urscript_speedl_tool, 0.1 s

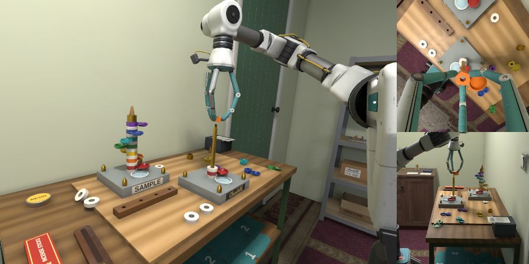R 62 66 633, -1 100 0, 43 1 90, 28, tips 0 -20 199, 17 11 199, -18 10 199. Base. Camera 310, 1 18 98, 100 -7 0

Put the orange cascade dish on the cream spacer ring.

speedl(in_tool([-0.001, 0.002, 0.067, 0.00, 0.00, 0.00]), a=5)
rq_move(236)
set_thumb([0.000, 0.000, 0.000])
set_index([0.000, 0.000, 0.000])
set_middle([0.000, 0.000, 0.000])
set_base([0.000, 0.000, 0.00])
